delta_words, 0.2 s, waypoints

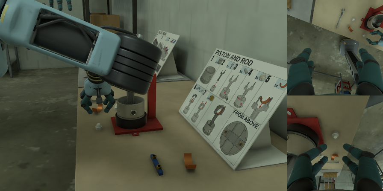R -160 323 822, -11 89 45, -97 -1 -23, 39, tips 19 -27 131, 19 28 131, -19 27 131, -19 -27 131. L -335 -5 1078, 0 100 0, 54 0 -84, 112, tips 19 66 131, 19 -66 131, -19 -66 131, -19 66 131. Base. Camera 416, 0 33 95, 100 0 0

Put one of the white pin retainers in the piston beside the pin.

R left 6 down 35 away 10 tipaway 1 close 1t500500500m500501500r500501500 L right 0 B500500500
